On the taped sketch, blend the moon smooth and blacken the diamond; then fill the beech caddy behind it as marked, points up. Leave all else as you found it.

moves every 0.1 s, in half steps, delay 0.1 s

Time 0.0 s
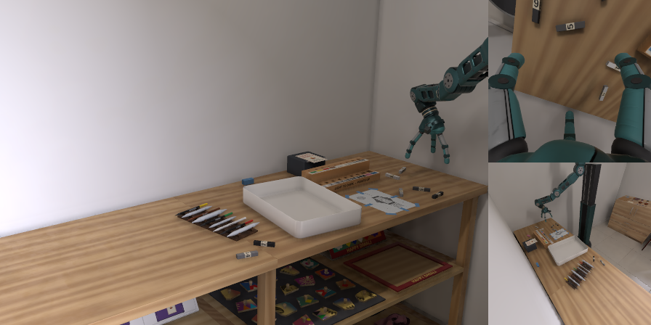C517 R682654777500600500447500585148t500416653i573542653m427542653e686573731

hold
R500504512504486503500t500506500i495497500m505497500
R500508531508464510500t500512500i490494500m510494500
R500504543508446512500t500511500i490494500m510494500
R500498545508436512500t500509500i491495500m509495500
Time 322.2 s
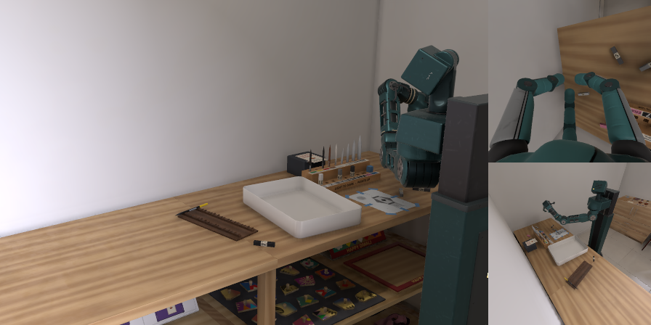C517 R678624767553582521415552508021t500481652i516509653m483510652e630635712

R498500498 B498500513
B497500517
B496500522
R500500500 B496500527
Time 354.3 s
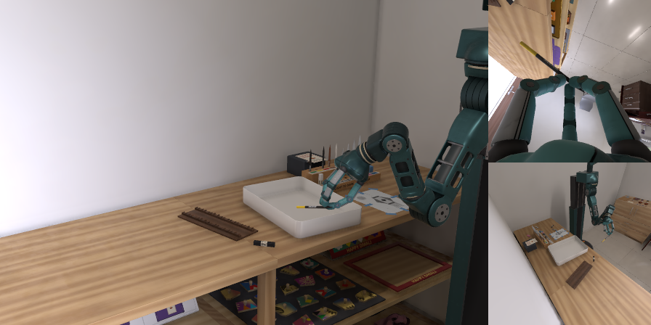C517 R557633597442578477537500407005t500484652i507504652m493504652e631643612

B492500500
B493500500
B494500500
B495500500
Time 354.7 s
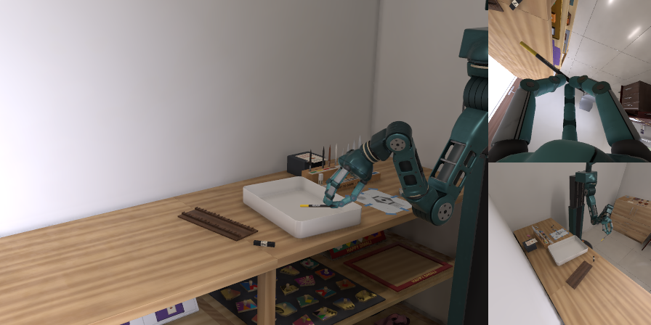C517 R560633599442578477537500407005t500484652i507504652m493504652e633643614

B495500500
B496500500
B497500500
hold
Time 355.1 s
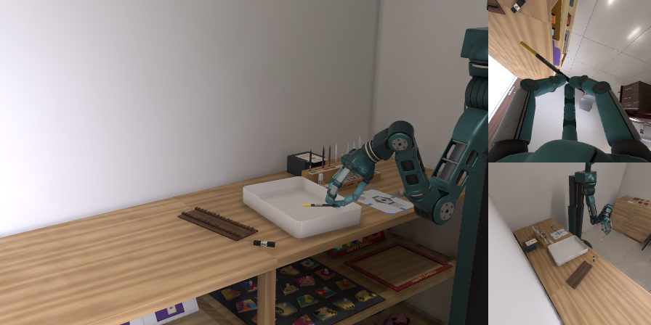C517 R561633600442578477537500407005t500484652i507504652m493504652e635643615

hold
hold
hold
hold
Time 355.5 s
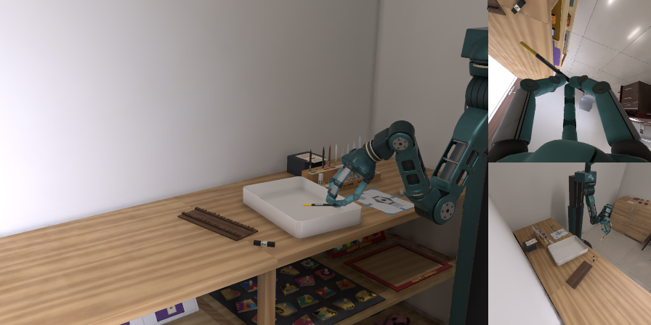C517 R561633600442578477537500407005t500484652i507504652m493504652e635643615

hold
hold
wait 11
R503502529489512506500
R505504562478526510500
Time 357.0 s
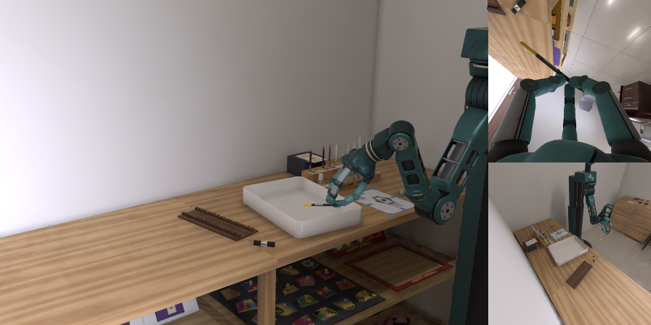C517 R561633601441577476537499407004t500484652i507504652m493504652e636643617

R507504591469538514500
R510502610464548518500
R510502618462552519500
R511502616464552520500
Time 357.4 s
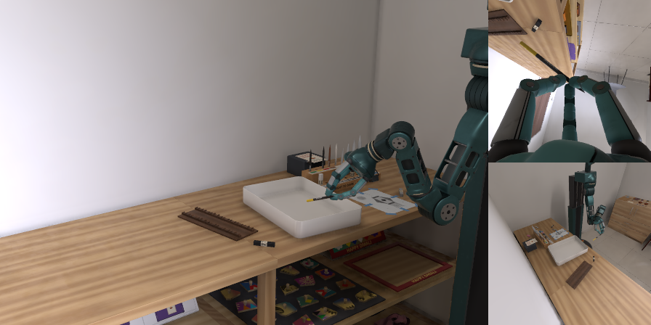C517 R563633622425563480508478403005t500484652i507504652m493504652e643648628

R513502614464554520500
R513500614464554520500
R515500615466554520500
R517502615466554520500
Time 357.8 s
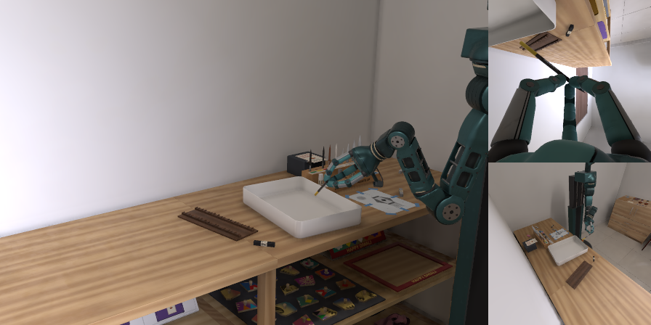C517 R565633648412547497476451416005t500484652i507504652m493504652e651651636

R519502614465554522500
R521502614467556524500
R523502612467554524500
R526500611467554524500
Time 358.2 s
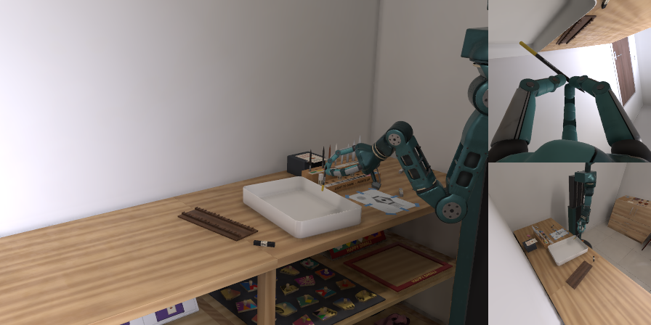C517 R570633674409534524458427446005t500484652i507504652m493504652e655652640

R528500611467554526500
R528500611468554529500
R530500612468554529500
R530502610466552528500
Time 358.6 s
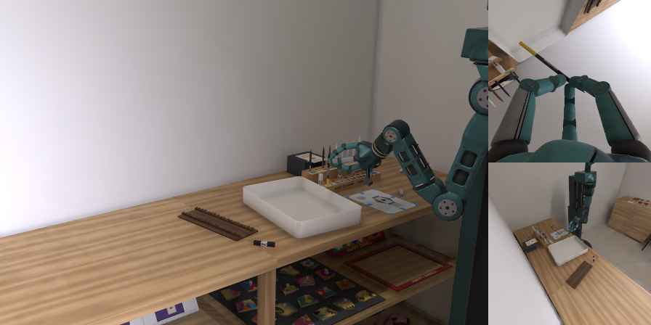C517 R576633699418525552462409484004t500484652i507504652m493504652e655651645

R527504605468550529500
R524502596472546527500
R520502577477536522500
R516502556483526515500
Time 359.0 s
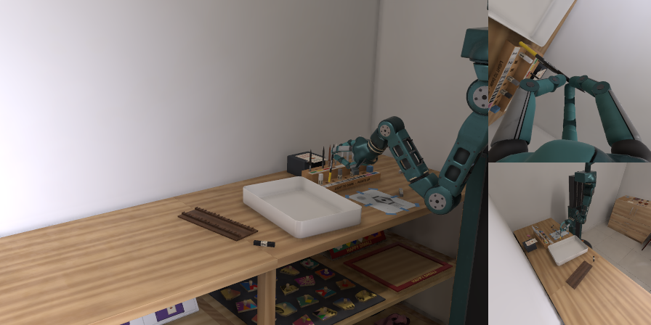C517 R583634722435524572482403516004t500484652i507504652m493504652e652649653

R509500530490514508500
hold
hold
R500500500500500500500
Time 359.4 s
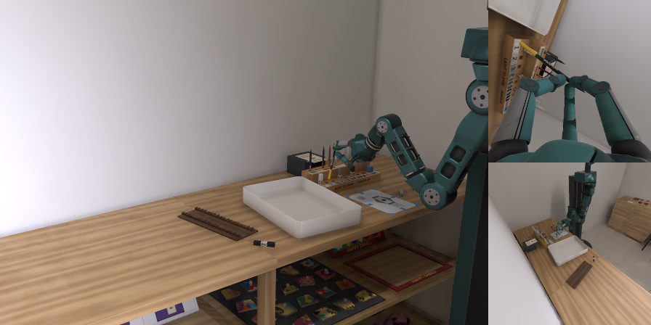C517 R584634728441525576489403523004t500484652i507504652m493504652e651649655

hold
hold
hold
R495494526496502497500
R490488553495502495500
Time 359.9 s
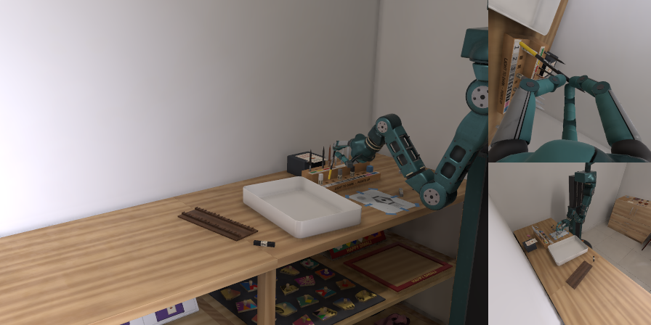C517 R584633730441526576488404524004t500484652i507504652m493504652e649648657

R485482581494500491500
R481480598490500488500
R478480606488502488500
R476482605486502487500
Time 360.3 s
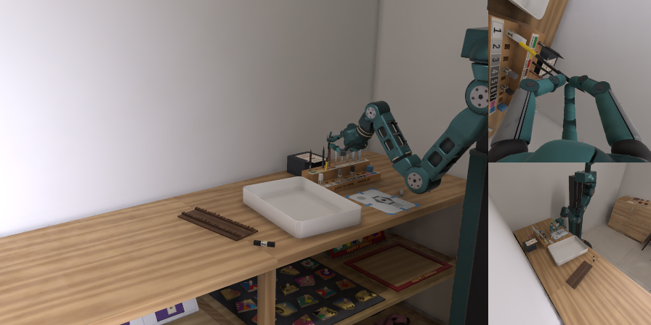C517 R580630750444536575481407531004t500484652i507504652m493504652e640637674

R471482596484500489500
R470484582485498491500
R477502557489498494500
R486522530493500497500
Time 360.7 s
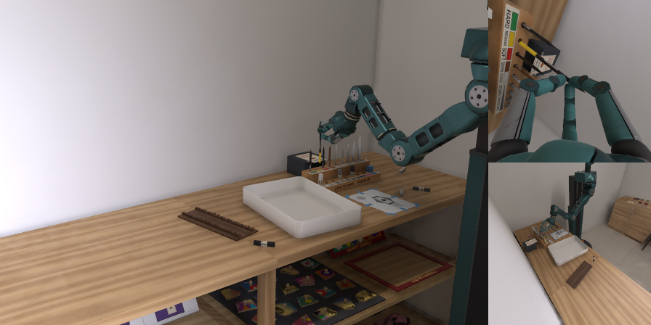C517 R575628768447548570475412540004t500484652i507504652m493504652e633621690

R494530511496500499500
R498526502
R500518498
hold
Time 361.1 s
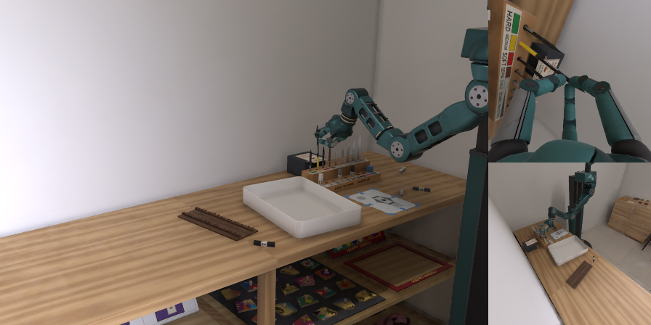C517 R574634769447549569474413542004t500484652i507504652m493504652e633622690

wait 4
R500500500
hold
hold
R500502500506500501500
R500504498512502502500
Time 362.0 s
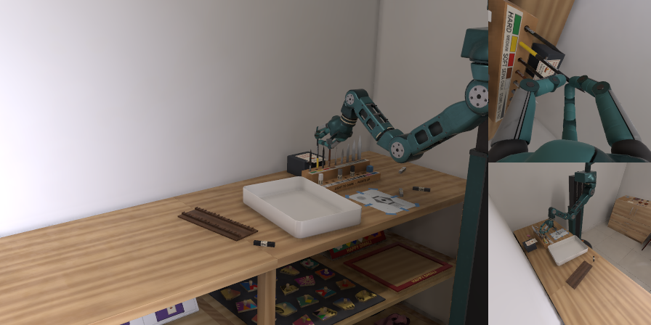C517 R574634769447548569475413541004t500484652i507504652m493504652e634623689

R500506498514502501500
R500506498514500501500
R500510498
R500514500504500501500
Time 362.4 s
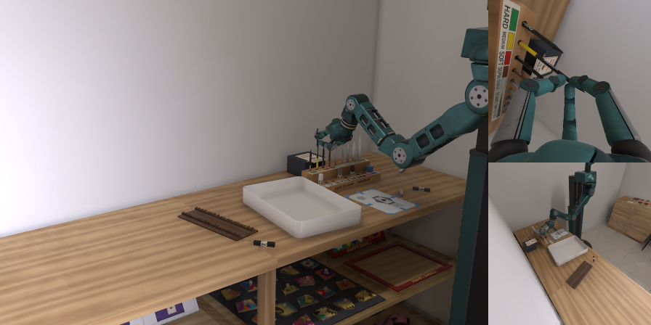C517 R574635769447541574475409533004t500484652i507504652m493504652e635627685

R500516500
R500518500
R500534498
R502556498
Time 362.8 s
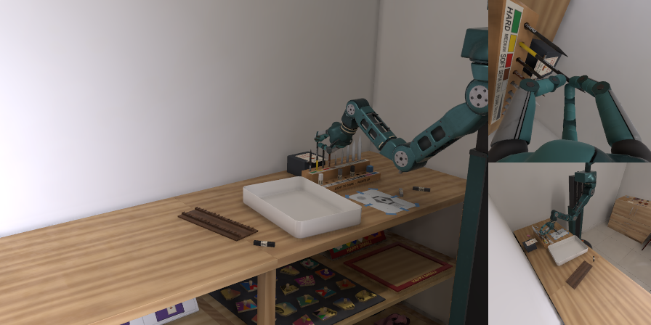C517 R574637769446539575476408531005t500484652i507504652m493504652e636628684

R502566498
R500560500
R500548500
R500532498
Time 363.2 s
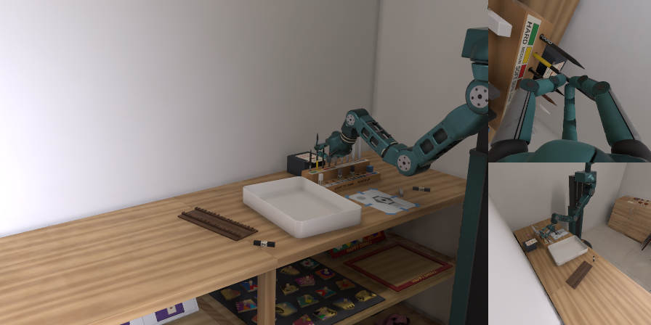C517 R574648769446539575476408531005t500484652i507504652m493504652e637631682

R502522498
hold
hold
hold
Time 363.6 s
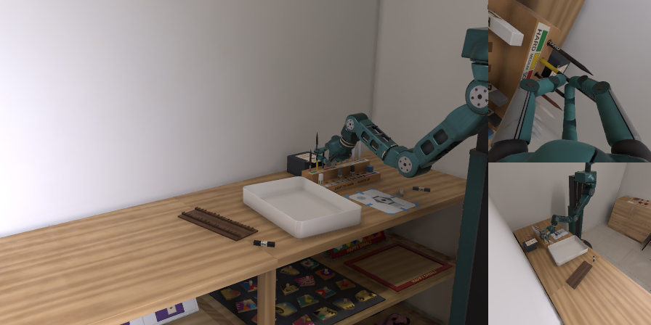C517 R574650769446539575476408531005t500484652i507504652m493504652e638631681

Ri507504500m493504500
hold
Ri507504500m493504500
Ri507504500m493504500
Ri502501500m498501500
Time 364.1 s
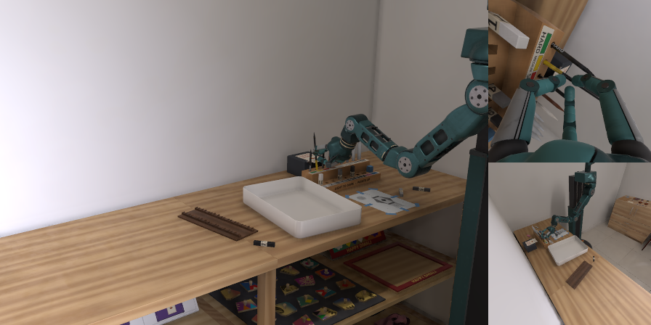C517 R574651769447540574476408532014t500484652i513508652m487507652e638632681

Ri500500501m500500501
hold
hold
hold
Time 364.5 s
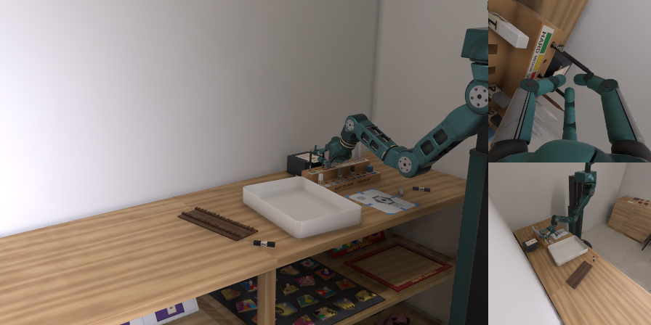C517 R574651769447540574476409532016t500484652i514508653m486508653e638631681

hold
hold
R504476478502498498500
R504452456507490495500
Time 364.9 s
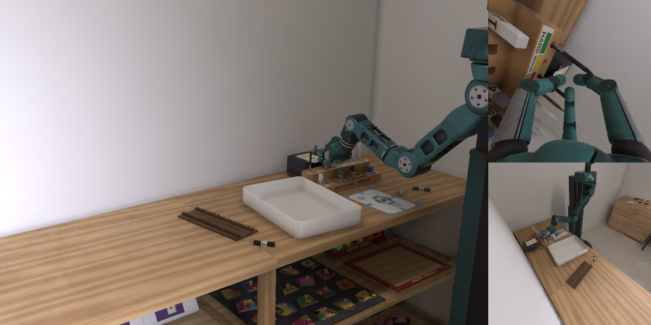C517 R574650769447540574475409532015t500484652i514508653m486508653e638632680

R481446431521476488500
R451448413534462480500
R439454401539454475500
R440458397542454473500
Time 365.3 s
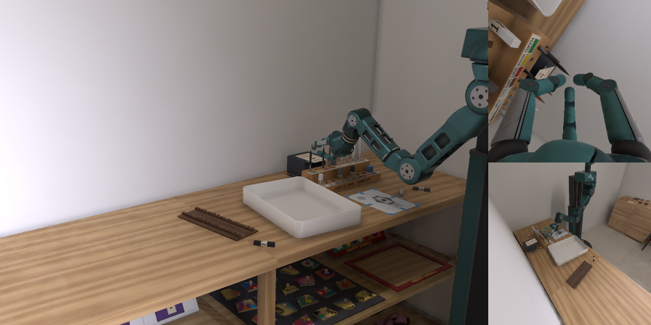C517 R568639753436534569460409508015t500484652i514508653m486508653e636637671

R447460394542454473500
R452460391543454476500
R456460390543454476500
R458460388544454474500
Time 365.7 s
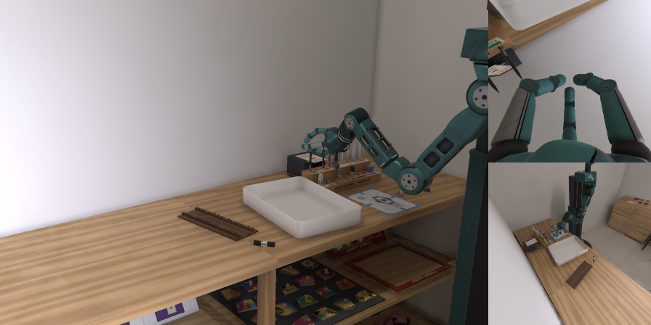C517 R555630729420529553448423464015t500484652i514508653m486508653e634641660

R460462387546452474500
R459462386546452474500
R456462390546452474500
R451460393547452476500
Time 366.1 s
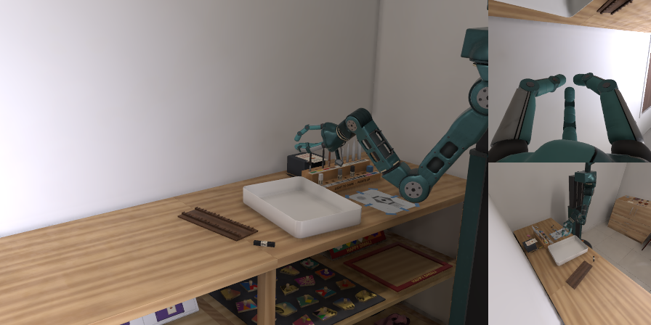C517 R546621703411532533455452425015t500484652i514508653m486508653e631641652

R444460396546450480500
R438458397544450482500
R434458400544450482500
R431458401544452482500
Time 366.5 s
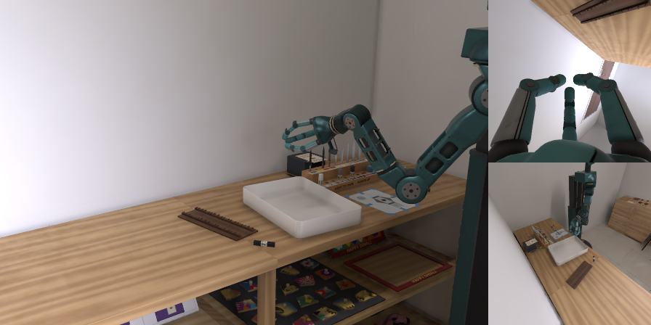C517 R533612680409539511483488402015t500484652i514508653m486508653e623638646

R429460401542454484500
R431460401541454485500
R433458402543452486500
R436458398546452484500
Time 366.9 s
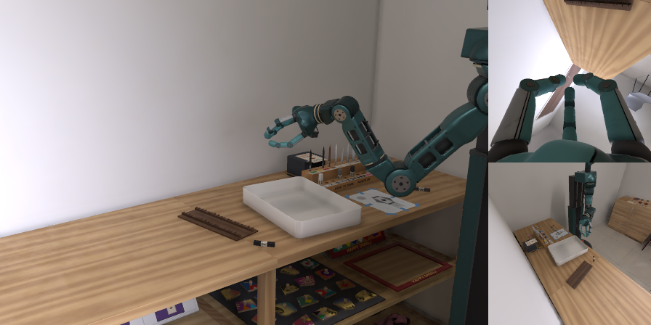C517 R518604658413550494518520404015t500484652i514508653m486508653e611628640

R439460395546454482500
R441460391548454483500
R444460390550452483500
R446460390550452483500
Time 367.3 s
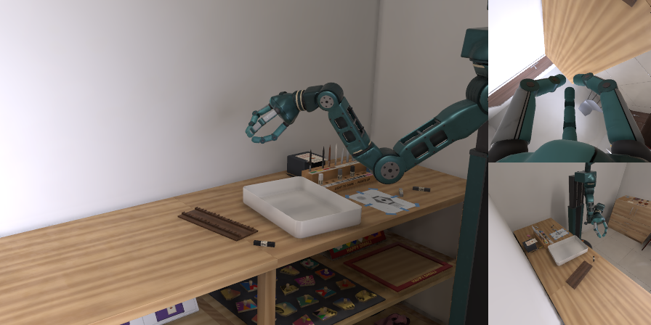C517 R504595634425565486553546429015t500484652i514508653m486508653e599613631

R446460390552452485500
R447460392552452485500
R452462399547456489500
R458468413540460491500
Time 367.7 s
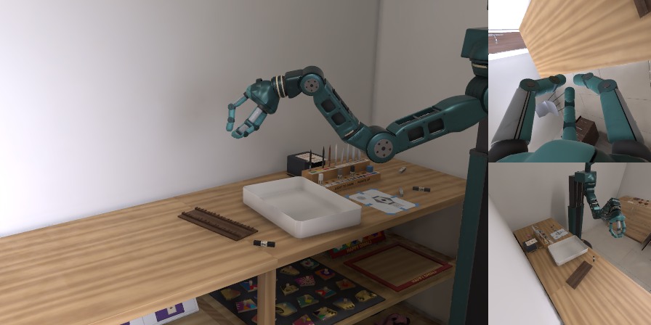C517 R493587611439579490578557474015t500484652i514508653m486508653e591591619

R468476431530468493500
R479482451521476496500
R490492476511488498500
hold
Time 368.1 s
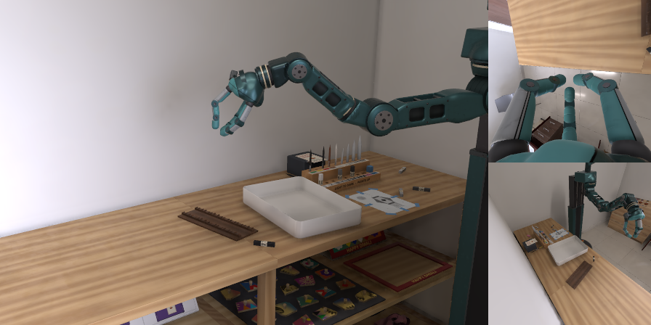C517 R487582597445583494583556504015t500484652i514508653m486508653e589576614

hold
hold
hold
R500502500
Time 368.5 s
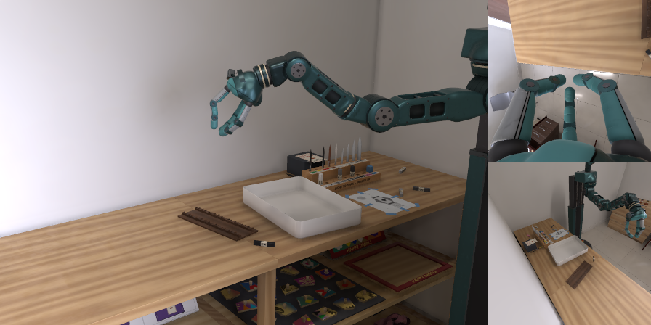C517 R487582597445583494583556504015t500484652i514508653m486508653e589577615

R500510500e500510500
R500522500e500524500
R500536500e500536500
R500544500e500544500
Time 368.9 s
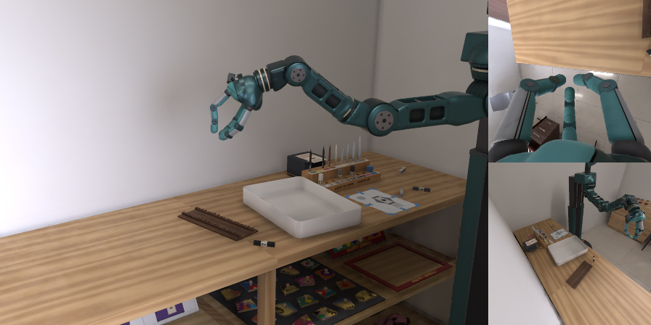C517 R487587597445583494583556504015t500484652i514508653m486508653e589582615

R500552500e500550502
R500552500e500550500
R500546500e500546500
R500544500e500544500
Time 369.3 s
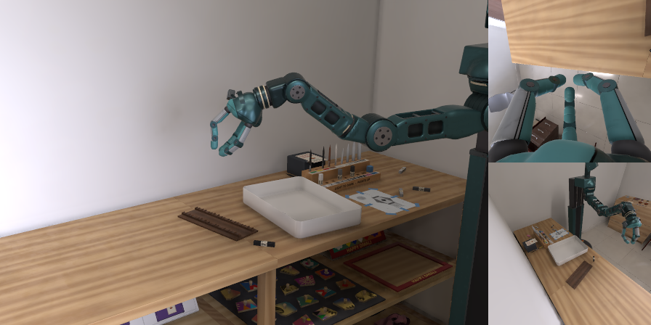C517 R487598597445583494583556504015t500484652i514508653m486508653e589592615

R500546500e500546500
R500544500e500544500
R500544500e500546500
R500542500e500544500
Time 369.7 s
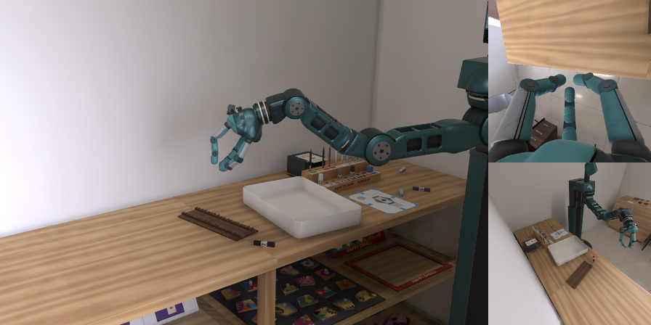C517 R487608597445583494583556504015t500484652i514508653m486508653e589602615

R500544500e500546500
R500546500e500546500
R500546500e500548500
R500544500e500546500
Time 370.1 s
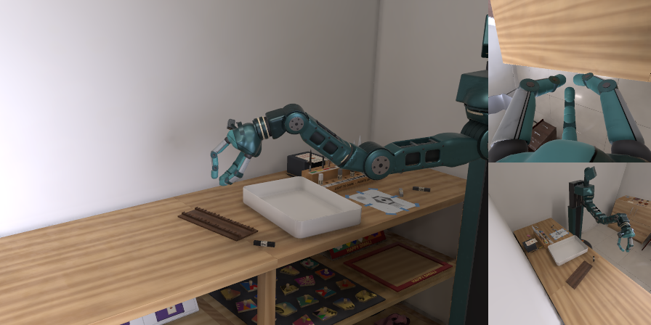C517 R487618597445583494583556504015t500484652i514508653m486508653e589612615

R500540500e500542500
R500532500e500536500
R502522500e500526500
hold
